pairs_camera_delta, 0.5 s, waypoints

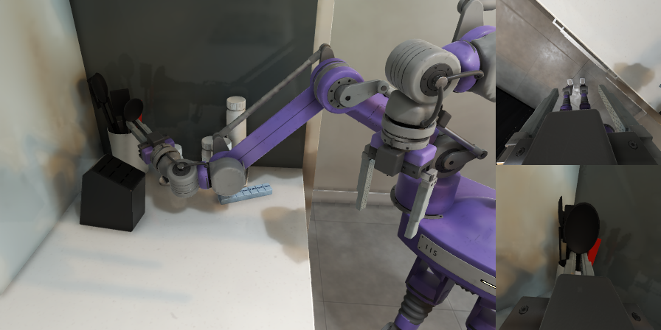R -301 -109 1013, -63 -59 50, 77 -40 51, 9. L 222 81 620, 0 85 53, -65 -40 64, 80. Camera 621, 0 -85 -53

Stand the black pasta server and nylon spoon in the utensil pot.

R: position x=-2 y=+6 z=+6 grip=-9 | L: position x=+0 y=-1 z=+0
